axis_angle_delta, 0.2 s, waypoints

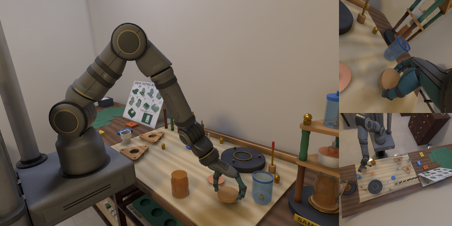R 377 -296 52, 0 -1 -100, 37 -93 1, 59, tips 13 4 105, 18 76 106, 3 76 105. Base. Camera -94 -618 492, 60 74 -30, 76 -65 -8

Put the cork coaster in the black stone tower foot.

position: 6.5 3.9 1.5; rotation: 0.00 0.00 1.00 6.5; gripper: 4.4; thumb: 0.0 1.0 0.0; index: -0.1 -0.7 0.0; middle: 0.0 -0.4 0.0
base: 0.0 0.0 0.0
